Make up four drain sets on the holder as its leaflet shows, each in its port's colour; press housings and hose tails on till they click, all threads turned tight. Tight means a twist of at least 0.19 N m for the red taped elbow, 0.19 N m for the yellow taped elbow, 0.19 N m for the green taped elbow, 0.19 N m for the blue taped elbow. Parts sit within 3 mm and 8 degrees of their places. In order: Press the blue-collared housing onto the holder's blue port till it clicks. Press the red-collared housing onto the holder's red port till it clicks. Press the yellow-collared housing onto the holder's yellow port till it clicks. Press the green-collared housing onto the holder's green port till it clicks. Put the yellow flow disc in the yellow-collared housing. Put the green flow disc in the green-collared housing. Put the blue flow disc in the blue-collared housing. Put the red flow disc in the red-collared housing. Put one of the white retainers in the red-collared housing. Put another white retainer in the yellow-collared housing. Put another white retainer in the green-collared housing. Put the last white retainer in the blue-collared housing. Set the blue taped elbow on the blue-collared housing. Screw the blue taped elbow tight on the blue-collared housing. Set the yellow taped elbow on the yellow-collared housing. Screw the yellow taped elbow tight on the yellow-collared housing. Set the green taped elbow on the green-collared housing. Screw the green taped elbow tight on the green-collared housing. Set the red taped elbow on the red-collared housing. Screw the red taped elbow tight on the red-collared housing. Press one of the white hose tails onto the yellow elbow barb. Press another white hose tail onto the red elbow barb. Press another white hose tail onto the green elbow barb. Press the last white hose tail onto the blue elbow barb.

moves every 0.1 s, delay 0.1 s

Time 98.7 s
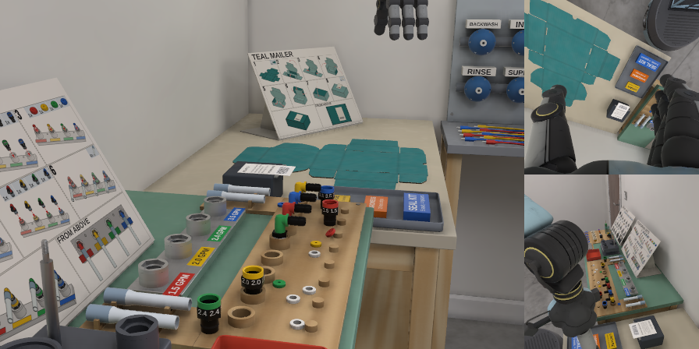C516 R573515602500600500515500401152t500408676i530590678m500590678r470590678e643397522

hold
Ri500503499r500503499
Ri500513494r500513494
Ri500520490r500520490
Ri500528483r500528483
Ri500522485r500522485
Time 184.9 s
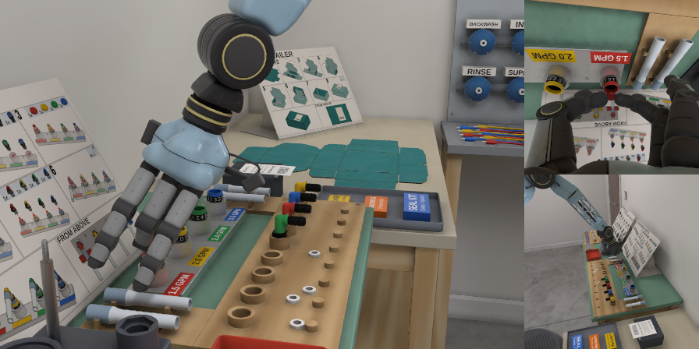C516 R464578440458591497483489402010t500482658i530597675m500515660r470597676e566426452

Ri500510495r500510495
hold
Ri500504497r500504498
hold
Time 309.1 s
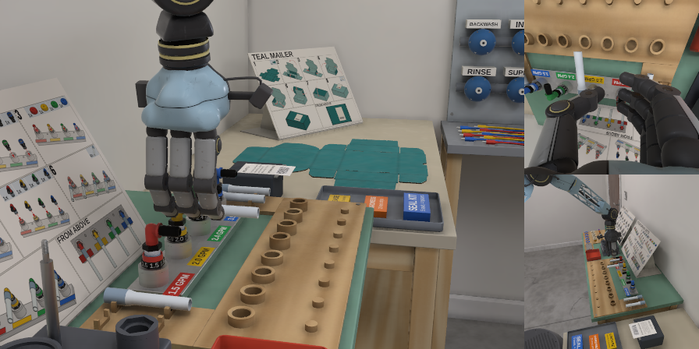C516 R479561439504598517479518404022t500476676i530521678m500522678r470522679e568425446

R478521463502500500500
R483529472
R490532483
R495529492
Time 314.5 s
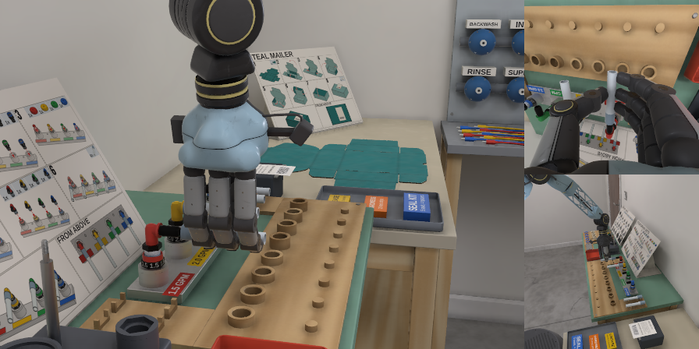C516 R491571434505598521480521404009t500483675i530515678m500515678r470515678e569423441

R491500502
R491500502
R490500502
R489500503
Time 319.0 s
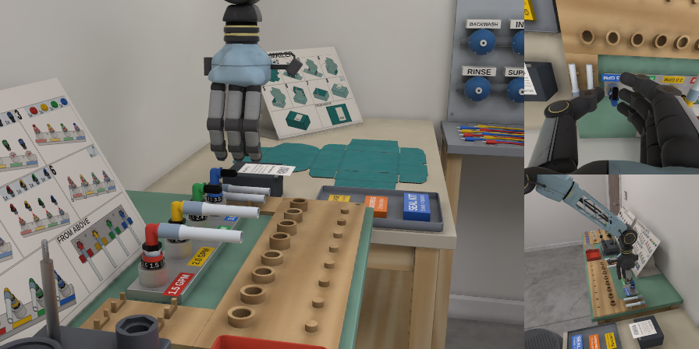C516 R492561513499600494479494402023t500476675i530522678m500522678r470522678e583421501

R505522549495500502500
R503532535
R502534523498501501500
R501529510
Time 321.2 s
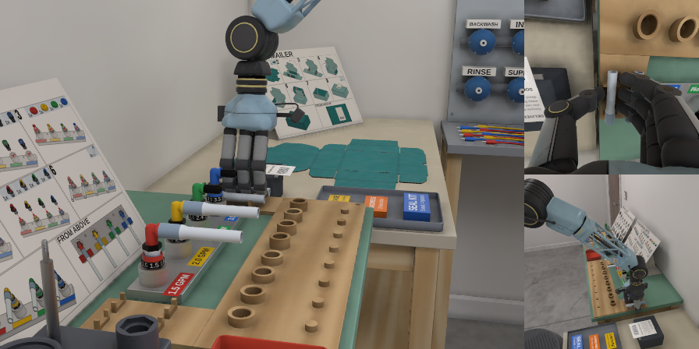C516 R494587536498599487479487403023t500476675i530522678m500522678r470522678e581442521

R500500500t500501500i500498500m500499500r500498500
Rt500504500i500495500m500495500r500495500
hold
Rt500504500i500495500m500495500r500495500
Rt500504500i500495500m500495500r500495500
Rt500504500i500495500m500495500r500495500
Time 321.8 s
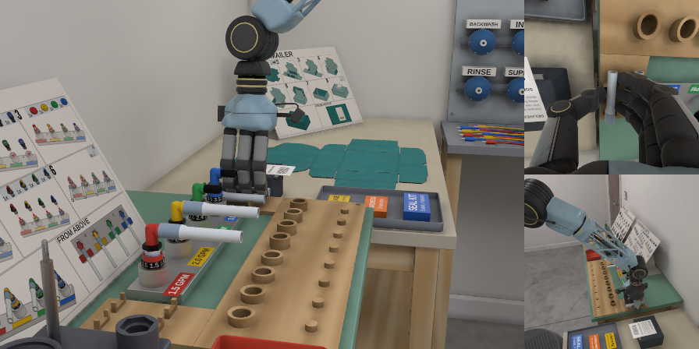C516 R494587536498599487479487403015t500479675i530517678m500517678r470517678e581442521

Rt500499500i500499500m500499500r500499500
Rt500511496i500494498m500495498r500494498
Rt500523490i500488495m500489495r500488495
Rt500531483i500483492m500484492r500483492
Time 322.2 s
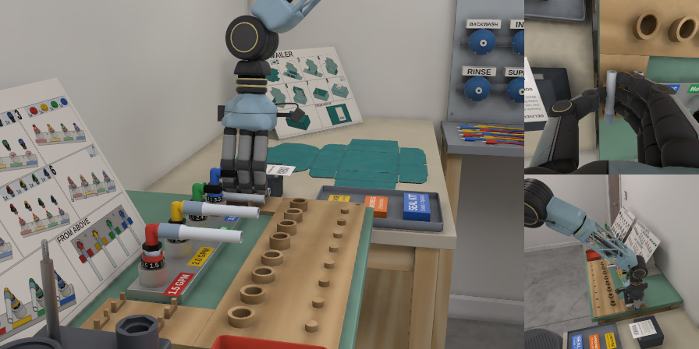C516 R494587536498599487479487403011t500481675i530515678m500515678r470515678e581442521

R500499500t500530484m500484493
R500492500t500530484i500482492m500483493r500482492
R500482500
R502470499
R506464497
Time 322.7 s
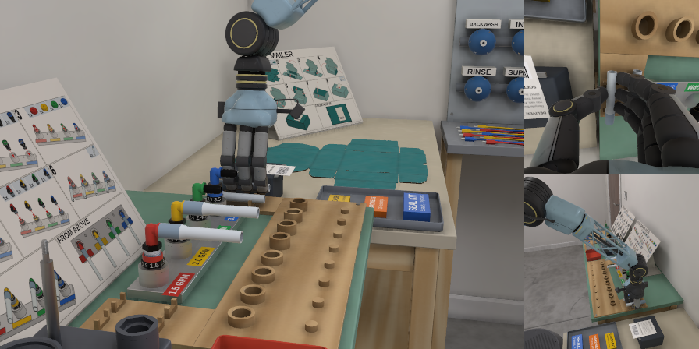C516 R494584536497599487479487403008t500483675i530514678m500514678r470514678e582440521

R522467491
R538477482
R543488471
R535496460
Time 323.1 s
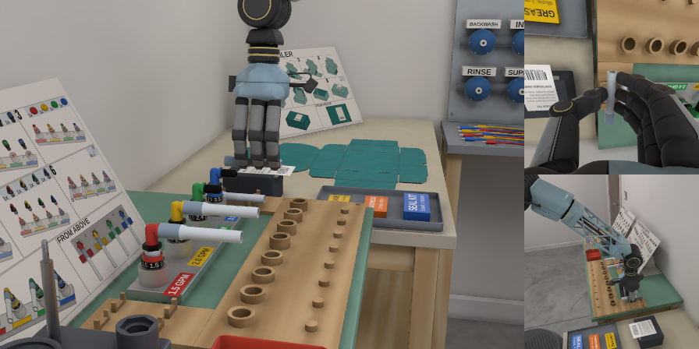C516 R505571531497599487479487403008t500483675i530514678m500514678r470514678e592423517

R519500450
R504500444
R492499442
R487501443
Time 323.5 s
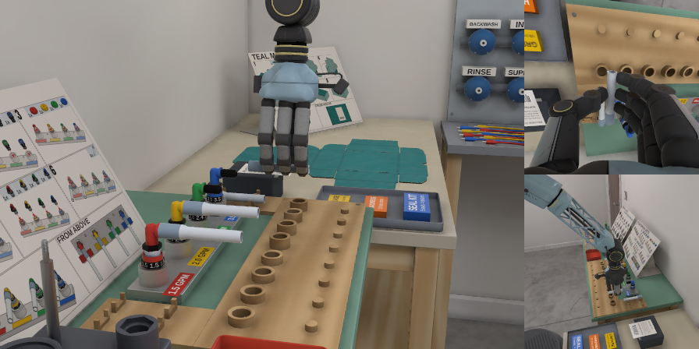C516 R511570511497599487479487403008t500483675i530514678m500514678r470514678e591417507

R486500445
R487500449499499499500
R488499457
R490500467
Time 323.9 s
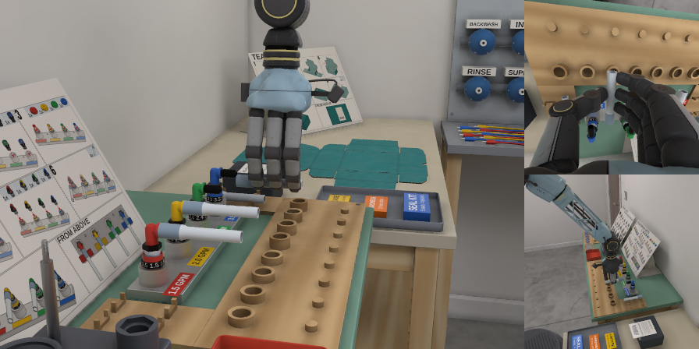C516 R507570491498599487479487403008t500483675i530514678m500514678r470514678e586416498

R494500478
R497500487
R499499494
hold
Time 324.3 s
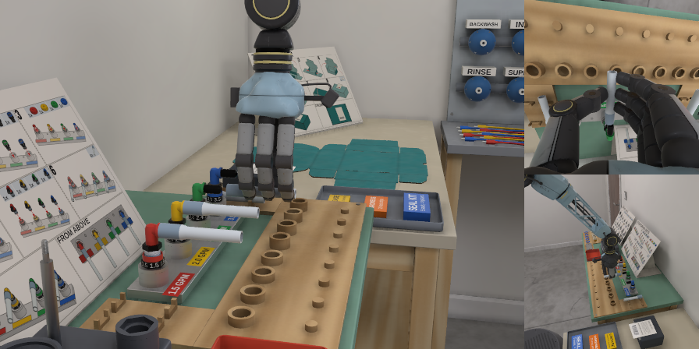C516 R504570481498599487480487403008t500483675i530514678m500514678r470514678e583416493

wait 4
R500500500
hold
hold
R497500501
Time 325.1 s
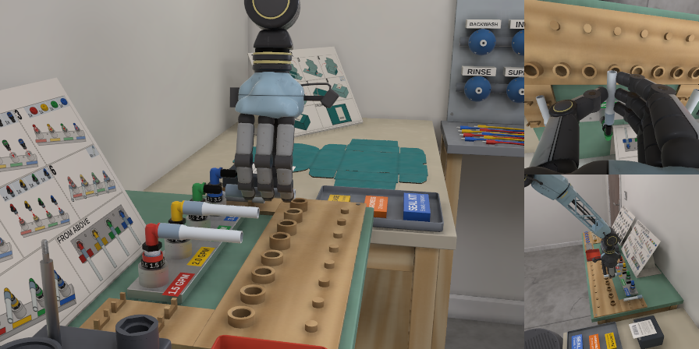C516 R504570481498599486480486403008t500483675i530514678m500514678r470514678e583416493

R493500502501500501500
R491501503
R492500502
R492500502
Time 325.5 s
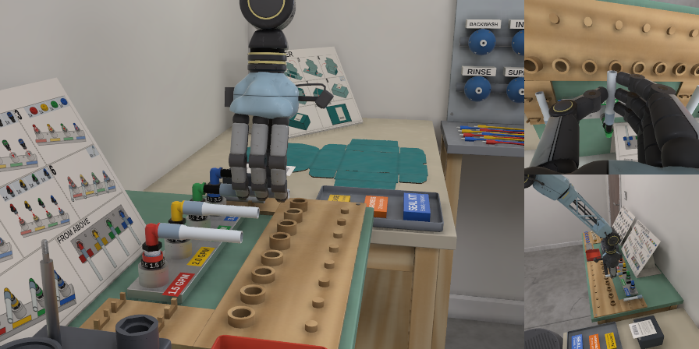C516 R501570482497599487480487403008t500483675i530514678m500514678r470514678e582417493

R491500502
R491500502
R490500502
R489500502
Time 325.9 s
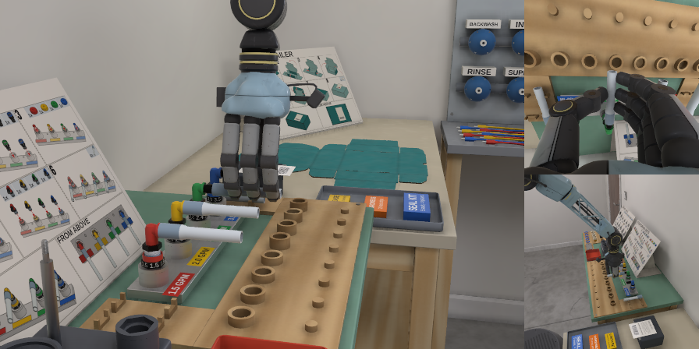C516 R498570482498599487480487403008t500483675i530514678m500514678r470514678e581419493

R489500502
R488499503
R487500503
hold
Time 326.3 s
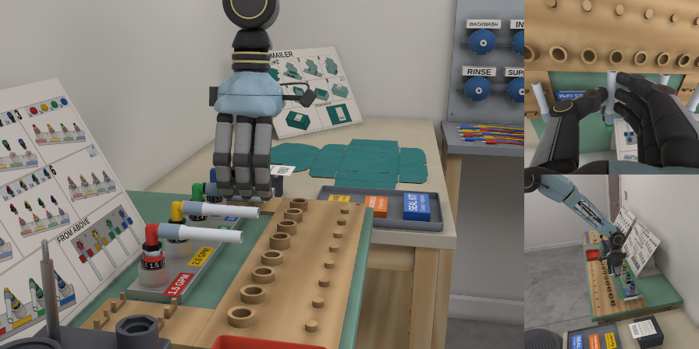C516 R495570483498599487480487403008t500483675i530514678m500514678r470514678e579421493

hold
R496499502
R499500501
R501500500
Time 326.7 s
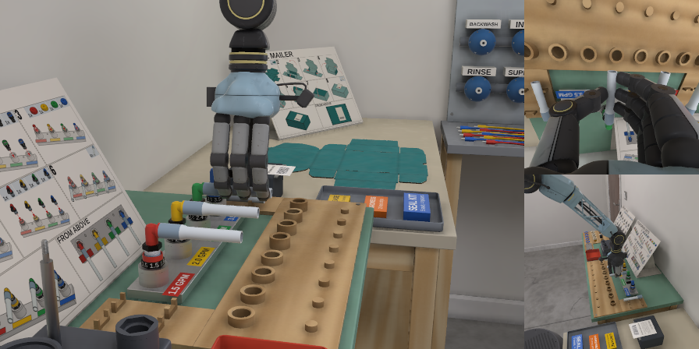C516 R495570483498599487480487403008t500483675i530515678m500514678r470514678e579421493

R502500500
R502500500
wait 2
Rt500516494i500491497m500491497r500491497
Rt500499500i500499500m500499500r500499500
Ri500501500m500501500r500501500
hold
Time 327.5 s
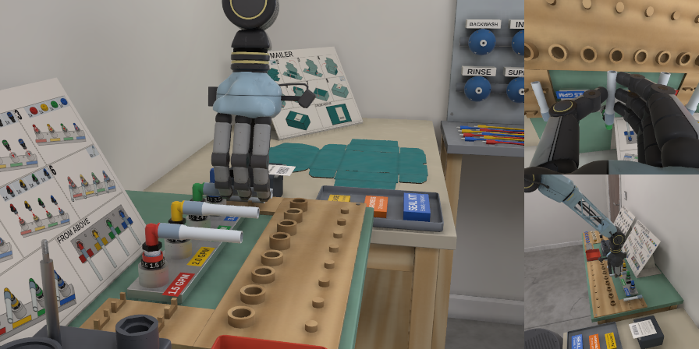C516 R495570483497599487480487403011t500481675i530515678m500515678r470515678e580420493

Rt500500499i500501499m500501499r500501499
hold
Rt500497500i500504500m500504500r500504500
Rt500496500i500504500m500504500r500504500
Ri500503500m500503500r500503500
Rt500498500i500503500m500502500r500502500
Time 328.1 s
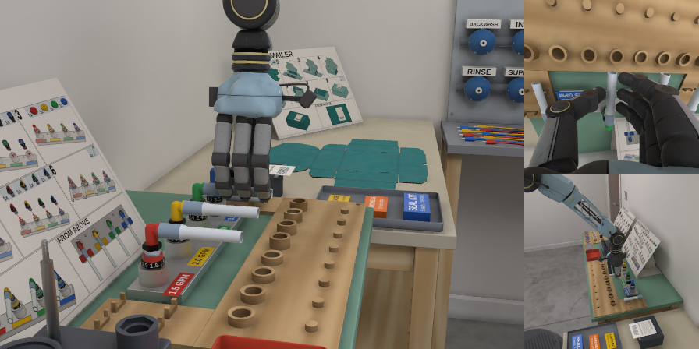C516 R495570483497599487480487403019t500478675i530520678m500520678r470520678e580420493

R500495500r500502500
R500487500i500501500
R500482508499500500500t500500501m500501500
R498483522
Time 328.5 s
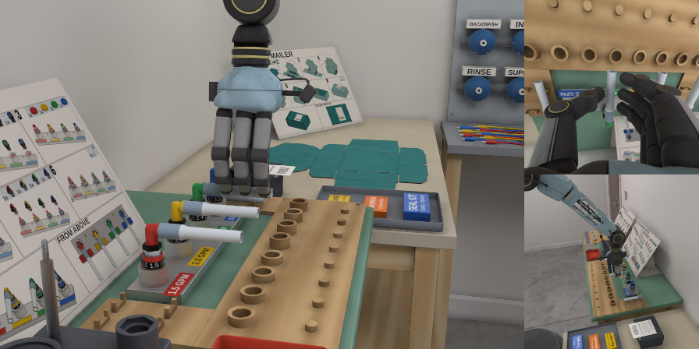C516 R495566483497599487480487403021t500476675i530522678m500521678r470522678e582418493

R496489539
R495495552499500500500
R495499558499501501500
R495500561498501501500
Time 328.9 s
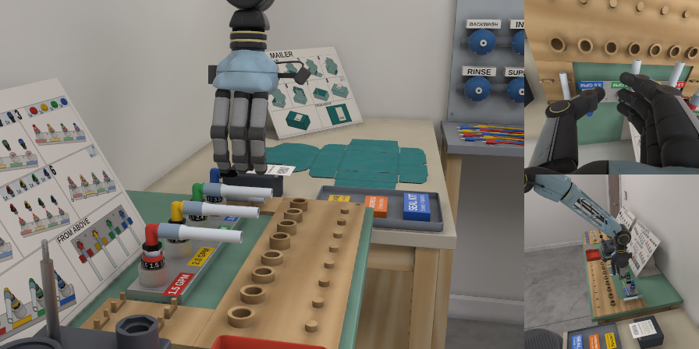C516 R493563499497599486480486403022t500476676i530522678m500521678r470522678e584420500

R496506557
R495516551499500501500
R496527537
R498532522
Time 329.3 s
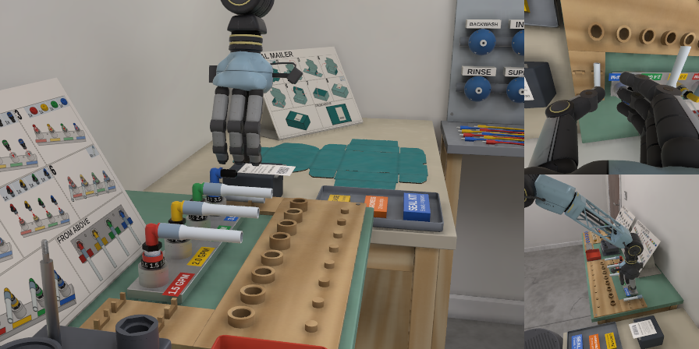C516 R491569523496599483479483404022t500476676i530522678m500521678r470522678e584431515

R499529509
R500521502
R500512501
hold
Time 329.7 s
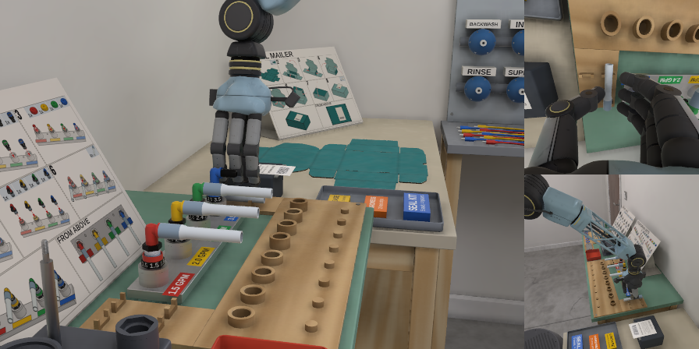C516 R491578525496599484479483404022t500476676i530522678m500521678r470522678e582436517

hold
hold
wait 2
R500506499500501500500
R500513498
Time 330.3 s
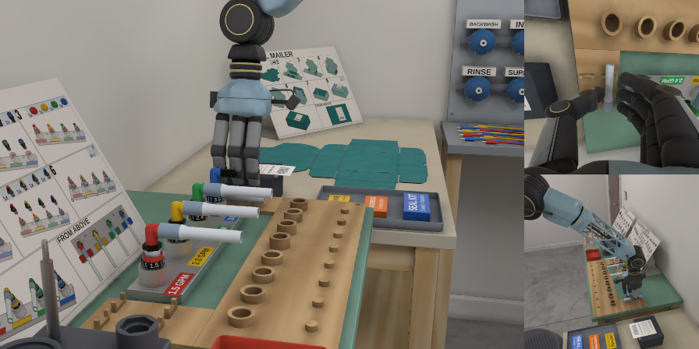C516 R491579525496599484479483404022t500476676i530522678m500521678r470522678e582437517

R500517498
R500516499499500500500
R500511500
R501508500
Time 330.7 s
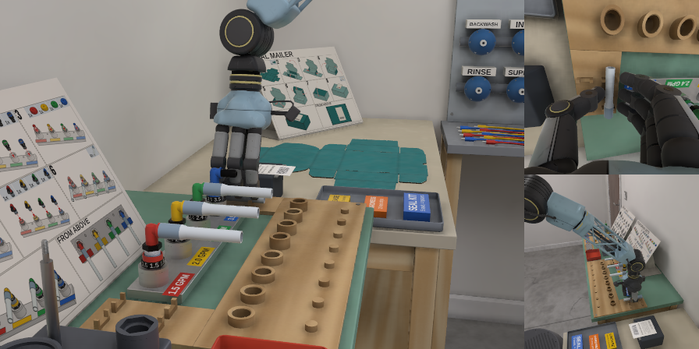C516 R491584525496599483478483404022t500476676i530522678m500521678r470522678e580440518

hold
hold
hold
hold
